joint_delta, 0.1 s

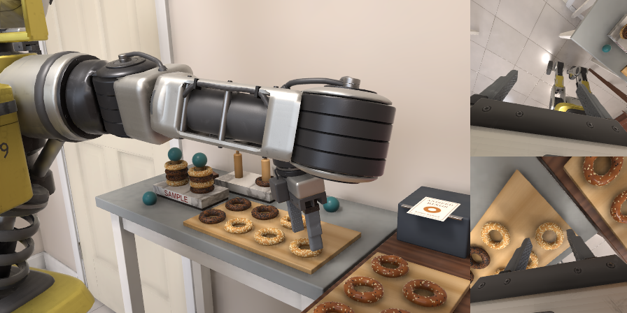R joints 100 109 -114 138 -111 82 -97, 247 -403 883, 9 -11 -99, -78 -62 0, 66. L joints -4 127 31 121 -46 90 -137, 300 269 1140, 0 0 -100, 0 -100 0, 110. Torso joints 399. Base. Camera -439 -580 1233, 88 39 -28, 39 -92 -6

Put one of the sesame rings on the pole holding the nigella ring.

R487497483495481477506496 B500500500
